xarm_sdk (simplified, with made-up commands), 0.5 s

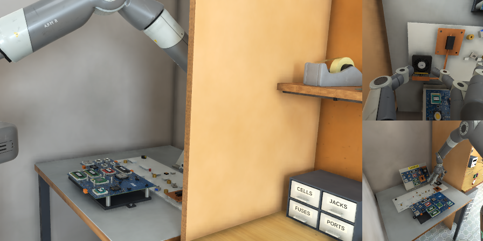R 524 -451 64, 0 0 -100, 50 87 0, 42, tips 0 -34 176, 30 125 157, 0 31 178, -30 125 157. Base. Camera -464 -777 437, 90 40 -18, 41 -91 4
arm.set_servo_cartesian([524.1, -451.5, 63.7, 179.9, -0.1, 149.9])
arm.set_gripper_position(236)
arm.move_thumb(0.0, -34.3, 175.8)
arm.move_index(30.3, 124.8, 156.9)
arm.move_middle(0.0, 31.3, 178.3)
arm.move_ring(-30.3, 124.7, 157.0)
base.move(0.0, 0.0, 0.0)

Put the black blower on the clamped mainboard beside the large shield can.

arm.set_servo_cartesian([524.7, -451.7, 44.3, 179.9, 0.0, 149.9])
arm.set_gripper_position(238)
arm.move_thumb(0.0, -34.2, 175.8)
arm.move_index(30.3, 124.8, 157.1)
arm.move_middle(0.0, 31.4, 178.3)
arm.move_ring(-30.3, 125.6, 156.0)
base.move(0.1, 0.0, 0.0)
